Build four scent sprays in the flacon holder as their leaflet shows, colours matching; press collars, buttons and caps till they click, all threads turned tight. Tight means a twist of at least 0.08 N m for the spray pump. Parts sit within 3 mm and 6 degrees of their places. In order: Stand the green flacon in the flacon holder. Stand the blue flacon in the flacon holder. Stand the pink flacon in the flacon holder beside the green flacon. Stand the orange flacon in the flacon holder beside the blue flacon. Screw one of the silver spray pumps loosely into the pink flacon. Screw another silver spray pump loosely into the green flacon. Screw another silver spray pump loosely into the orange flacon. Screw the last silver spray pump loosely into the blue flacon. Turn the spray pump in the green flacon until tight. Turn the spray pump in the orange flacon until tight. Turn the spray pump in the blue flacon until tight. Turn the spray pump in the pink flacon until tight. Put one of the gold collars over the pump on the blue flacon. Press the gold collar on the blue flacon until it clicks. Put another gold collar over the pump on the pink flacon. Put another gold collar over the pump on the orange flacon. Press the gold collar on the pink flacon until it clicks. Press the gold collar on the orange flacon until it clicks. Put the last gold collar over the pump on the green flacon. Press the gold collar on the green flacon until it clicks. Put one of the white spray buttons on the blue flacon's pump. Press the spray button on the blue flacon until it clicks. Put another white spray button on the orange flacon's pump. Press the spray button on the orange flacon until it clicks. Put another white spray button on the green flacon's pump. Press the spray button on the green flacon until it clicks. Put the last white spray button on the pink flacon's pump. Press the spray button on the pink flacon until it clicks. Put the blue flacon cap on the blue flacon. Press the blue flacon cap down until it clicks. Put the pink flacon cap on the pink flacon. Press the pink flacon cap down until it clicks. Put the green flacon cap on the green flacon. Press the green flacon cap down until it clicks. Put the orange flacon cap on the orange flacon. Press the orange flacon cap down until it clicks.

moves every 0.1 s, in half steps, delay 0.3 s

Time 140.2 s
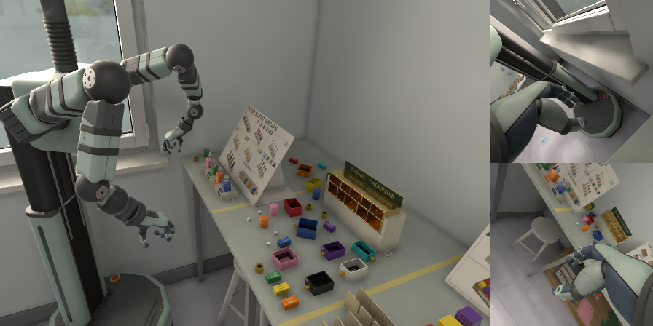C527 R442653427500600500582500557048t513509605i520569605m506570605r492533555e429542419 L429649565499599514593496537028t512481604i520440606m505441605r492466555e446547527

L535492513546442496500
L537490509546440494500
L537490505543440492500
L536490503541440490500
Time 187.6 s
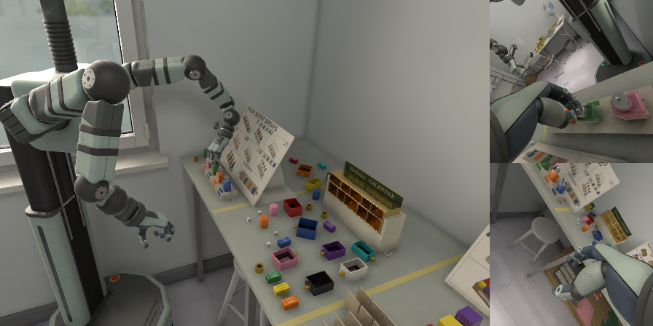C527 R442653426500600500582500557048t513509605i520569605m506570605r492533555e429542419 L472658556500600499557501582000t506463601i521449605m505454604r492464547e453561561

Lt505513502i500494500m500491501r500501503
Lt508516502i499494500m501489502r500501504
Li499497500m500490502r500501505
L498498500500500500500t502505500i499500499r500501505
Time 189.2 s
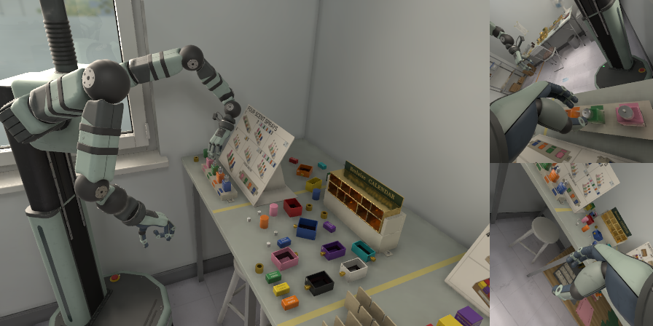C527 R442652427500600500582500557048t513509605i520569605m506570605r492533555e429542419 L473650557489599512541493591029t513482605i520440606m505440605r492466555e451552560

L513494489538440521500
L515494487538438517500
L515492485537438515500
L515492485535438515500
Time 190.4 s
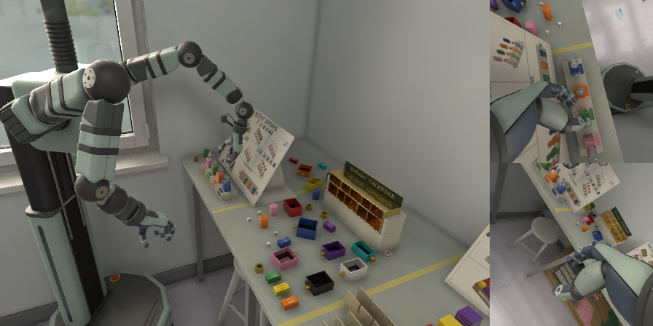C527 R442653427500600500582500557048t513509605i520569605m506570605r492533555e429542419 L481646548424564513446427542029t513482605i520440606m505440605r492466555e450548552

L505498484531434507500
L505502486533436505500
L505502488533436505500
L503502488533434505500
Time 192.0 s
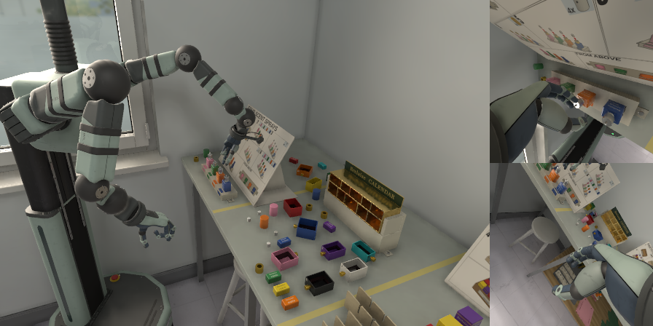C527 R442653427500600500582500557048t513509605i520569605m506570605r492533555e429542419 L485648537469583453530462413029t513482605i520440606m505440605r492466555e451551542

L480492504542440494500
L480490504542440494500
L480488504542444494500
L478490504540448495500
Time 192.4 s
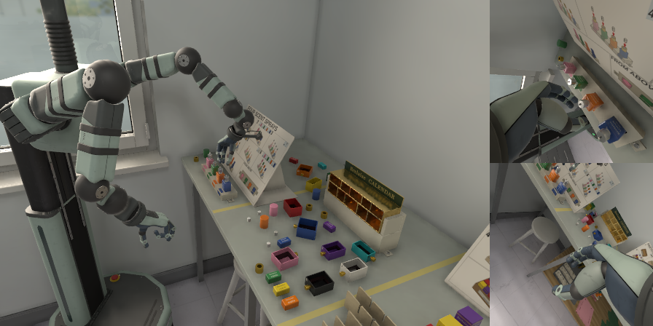C527 R442653427500600500582500557048t513509605i520569605m506570605r492533555e429542419 L483647538489595470566485427029t513482605i520440606m505440605r492466555e451552539

L482500504528462496500
L488514503514480499500
L494514503506492499500
L496508502
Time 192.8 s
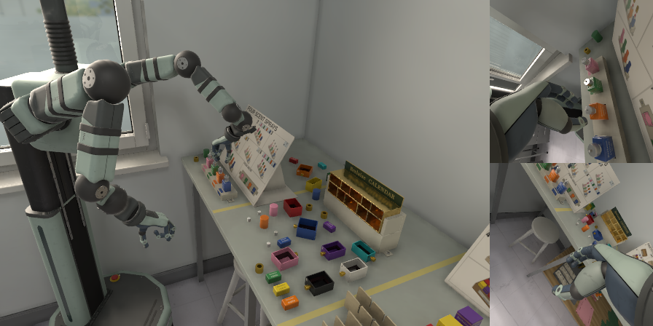C527 R442653427500600500582500557048t513509605i520569605m506570605r492533555e429542419 L480646540499600493588498453029t513482605i520440606m505440605r492466555e451554536

hold
hold
hold
hold
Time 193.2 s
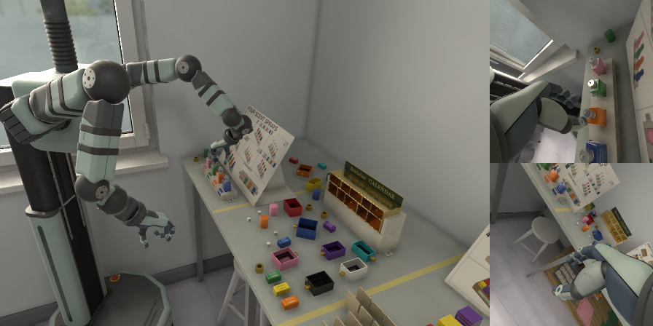C527 R443653427500600500582500557048t513509605i520569605m506570605r492533555e429542419 L479648540500600500592500461029t513482605i520440606m505440605r492466555e451557535

hold
L496498504
hold
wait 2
L498516500
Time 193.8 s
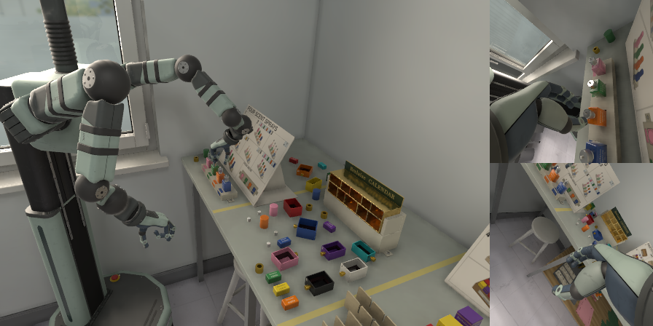C527 R442653427500600500582500557048t513509605i520569605m506570605r492533555e429542419 L479648540500600500592500461029t513482605i520440606m505440605r492466555e451557536

L498534500
L496542500
L498536500
L498520500
hold
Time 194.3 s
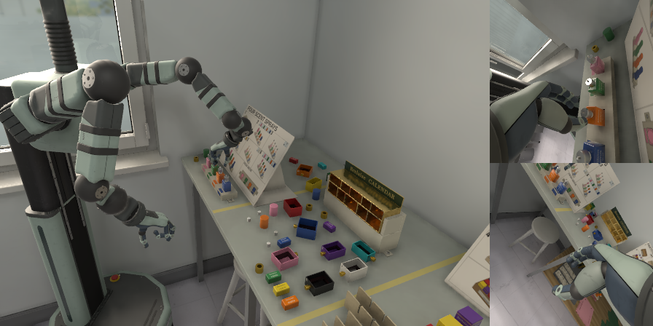C527 R442653427500600500582500557048t513509605i520569605m506570605r492533555e429542419 L479652540500600500592500461029t513482605i520440606m505440605r492466555e452562535

hold
hold
L496500502
hold
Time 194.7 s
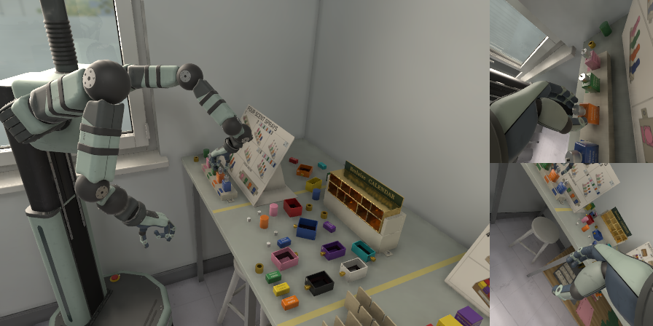C527 R442653427500600500582500557048t513509605i520569605m506570605r492533555e429542419 L479656540500600500592500461029t513482605i520440606m505440605r492466555e452564535

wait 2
L496498500500502500500t499496500i500504500m500504500
L496500500500504500500t499494500i500506500m500505500
Lt500494500i500506500m500505500
Lt500495500i500506500m500505500
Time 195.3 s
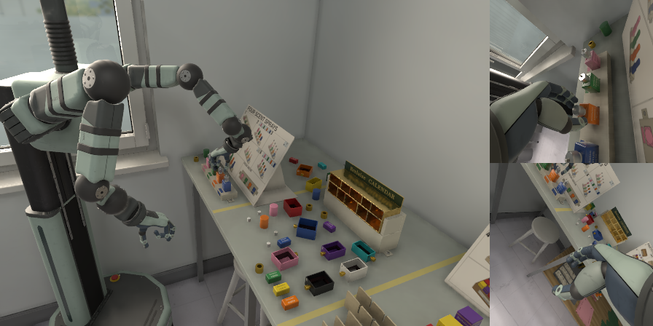C527 R442653427500600500582500557048t513509605i520569605m506570605r492533555e429542419 L479656540500600500592500461027t513481605i520441606m505441605r492466555e452564535

Lt500497499i500502499m500502499
Lt501490497i499506498m500505498r500500499
Lt502482494i499509497m500508497r500500497
Lt502485495m500507498
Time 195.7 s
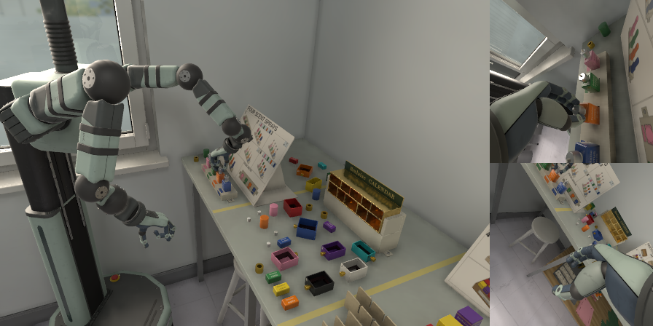C527 R442653427500600500582500557048t513509605i520569605m506570605r492533555e429542419 L479657540500600500591500460015t513475605i520447606m505447605r492466555e452564535

hold
L498502500r500500498
Li498509497r500500498
L496500502500504500500r500500498
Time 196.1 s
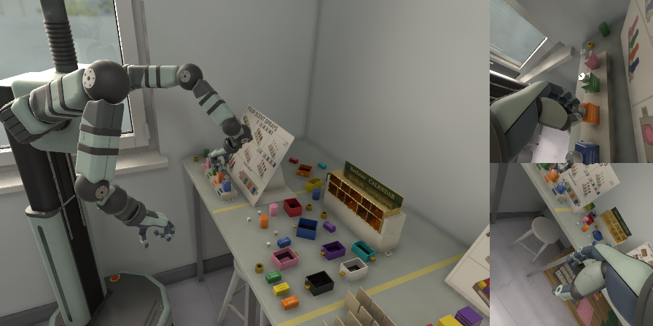C527 R442653427500600500582500557048t513509605i520569605m506570605r492533555e429542419 L479657540500600500591500460011t513472604i521447605m505450605r492466553e452564535

L496500502500524500500r500500498
L496500502500548500500r500500498e489478469
L496500502500574500500r500500498
L496498502500590500500m500504498r500499498
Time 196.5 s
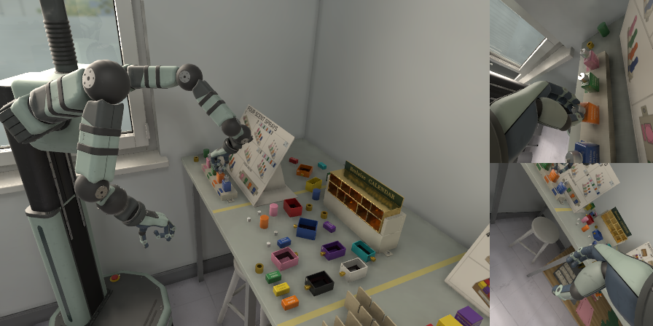C527 R442653427500600500582500557048t513509605i520569605m506570605r492533555e429542419 L479657540500600500589501454011t513472604i520447605m505450604r492466550e452564533

L496498502500596500500t501487496
L496500504498598500500
L496500504498598500500r500499499e482464479
L498498504500598500500e490468501
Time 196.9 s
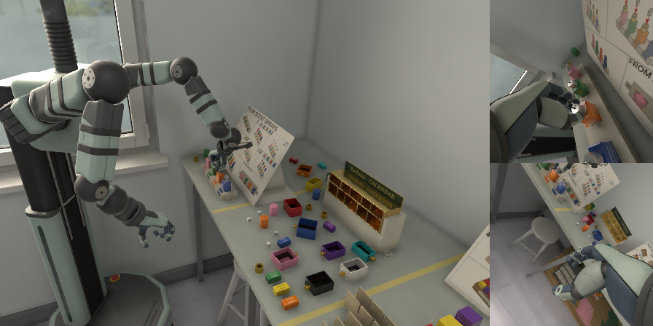C527 R442653426500600500582500557048t513509605i520569605m506570605r492533555e429542419 L478657540500600501546501411011t514472604i520447605m505450604r492465548e448555524

L498498502500598498500
L498500502498598498500t500486495m500505498r500499500e498474518
L498500500498598500500t500484494i498510497
L498500502500600500500t500486495e502480528
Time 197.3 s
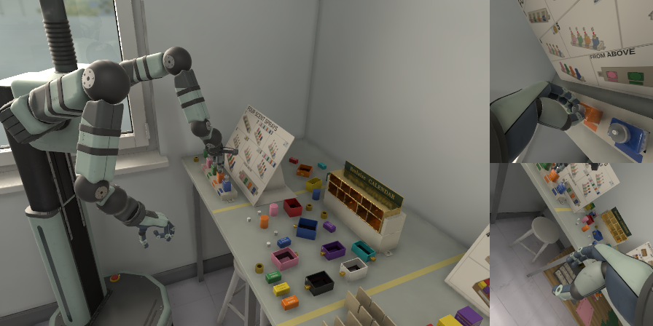C527 R442653426500600500582500557048t513509605i520569605m506570605r492533555e429542419 L478657541499600501485501401011t514472604i520447605m505450604r492465547e445549522

L498500502500600500500t499487496i498509498m500504498
L498500502498598500500t499485495i498510497m500505498
L500500502498588498500t500483494i498512496m500507497
L498502500498580500500t500482493
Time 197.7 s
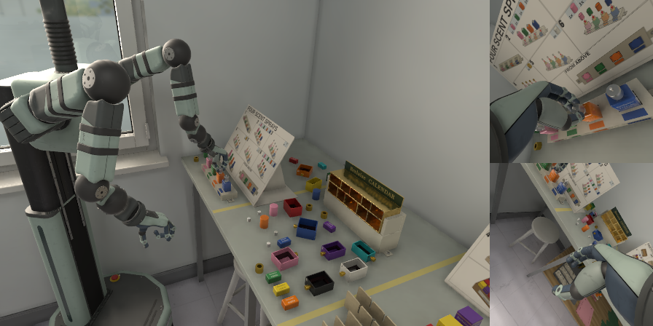C527 R442653427500600500582500557048t513509605i520569605m506570605r492533555e429542419 L478657541500600501418500443011t514472604i520447605m505450604r492464547e445542528

L498502500498578500500t500484494i498511496m500506497
L498500500498576500500t500485494
L500500500500576500500
L500500500500584500500t502482494m500507497
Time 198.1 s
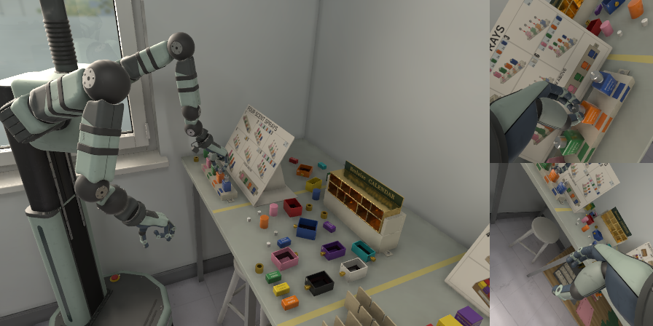C527 R442653427500600500582500557048t513509605i520569605m506570605r492533555e429542419 L478657541500600500400500499011t512472604i520447605m505450604r492464547e446539543

L500500500498594500500t503481492i499511496
L500500500498600500500t503480492m499508496
L500500500500602500500
L498500500500600500500t503483494m499507497
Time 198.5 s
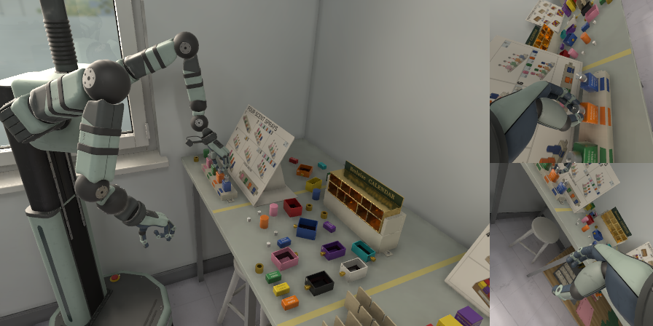C527 R442653427500600500582500557048t513509605i520569605m506570605r492533555e429542419 L479657541500600500417500556011t512472604i520448605m505450604r492464547e448542558

L498498498500600500500t502488496i498508497m500505498
L498498498500600500500t502487496i498509497
L498498498500600500500t501488496i498508497
L496500498498598500500t501486495i498509497
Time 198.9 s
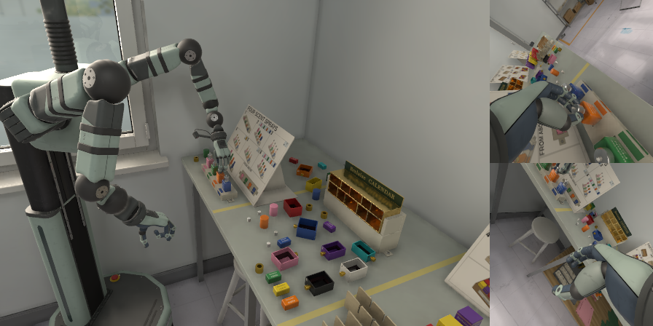C527 R442653427500600500582500557048t513509605i520569605m506570605r492533555e429542419 L479657541500600500475500597010t512472604i521448605m504450604r492464547e450549560

L496500498498596500500
L496500498500586500500
L496500498502570500500t501485495i498510497m501505498
L496498498500542500500t502484494m500506497
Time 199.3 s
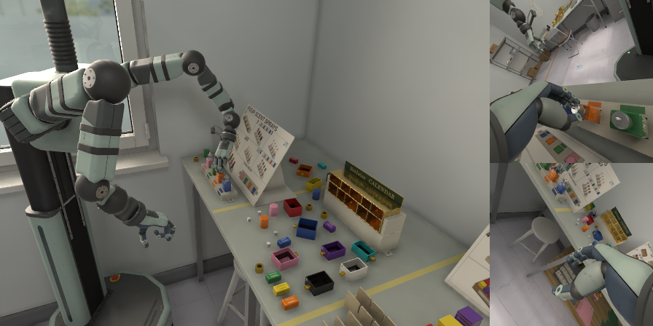C527 R443653427500600500582500557048t513509605i520569605m506570605r492533555e429542419 L479657541500600499545501589010t513472604i520448605m504451604r492464547e453560557

L496498500500516500500t502483494i498511496
Lt501488496i498509497m500504498
hold
Li498509497
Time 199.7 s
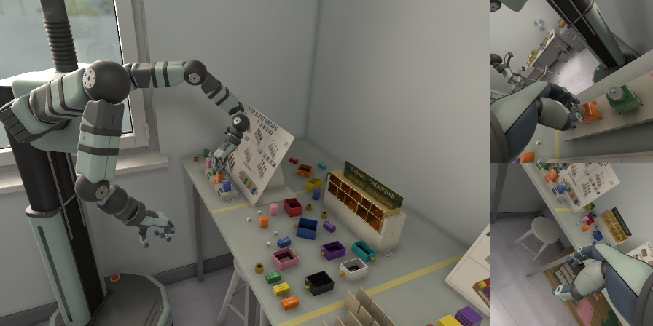C527 R443653427500600500582500557048t513509605i520569605m506570605r492533555e429542419 L479657541500600500573500569010t513472604i520448605m504450604r492464547e454565555

hold
L496500498
hold
L496498498
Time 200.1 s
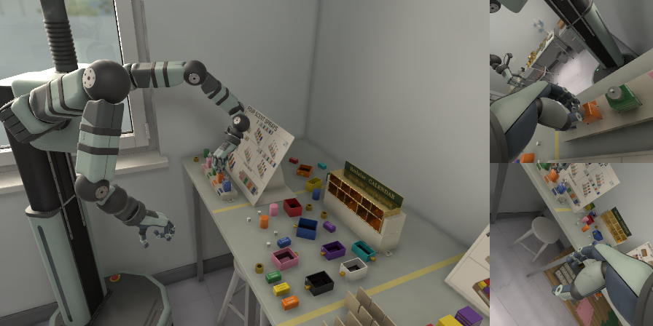C527 R442653427500600500582500557048t513509605i520569605m506570605r492533555e429542419 L479657541500600500572500569010t513472604i520448605m505450604r492464547e454565555

hold
hold
Lt501489497i498508498
Lt500495499i499503499m500502499
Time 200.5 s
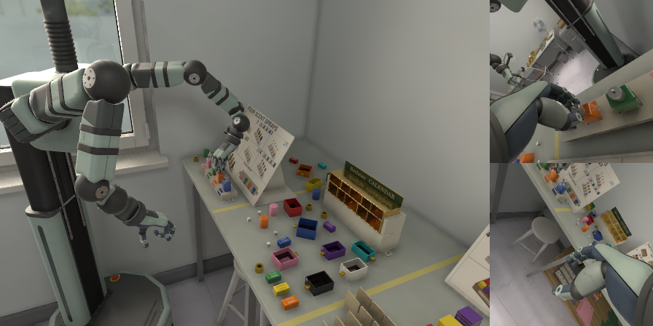C527 R442653427500600500582500557048t513509605i520569605m506570605r492533555e429542419 L479657541500600500572500569010t513472604i520448605m505450604r492464547e454565555

Lt500500499i501500500m500499500
L496498500500496500500t500500499i500499500
L498498500500474500500t500501500i500499500m500499500
L498498502500448500500i500499500m500499500
L498496502500422500500t500502500i500498500m500497500
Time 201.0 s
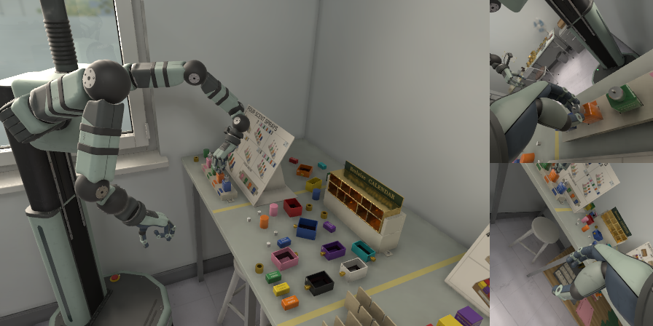C527 R442653427500600500582500557048t513509605i520569605m506570605r492533555e429542419 L479657540500600500572500570013t513474604i521446605m505449604r492464547e454565555

L498496502500406500500t500505500i500495500m500494500r500501502
L498496504500398500500i500496500m500494501r500501504
L496496504500396500500m500495501r500501504
L498496500500396500500r500501505
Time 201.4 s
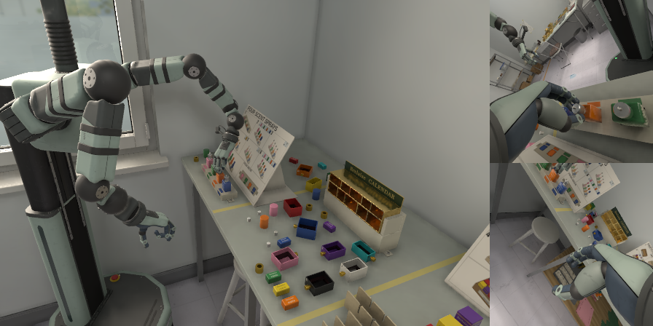C527 R442653427500600500582500557048t513509605i520569605m506570605r492533555e429542419 L479657541500600500528500596019t512477604i520444606m505446604r492464547e452556558

L498498500502396500500r500501504
L498500500502398500500t500501501r500501503
L496498500502398498500r500501502
L496498498500402498500
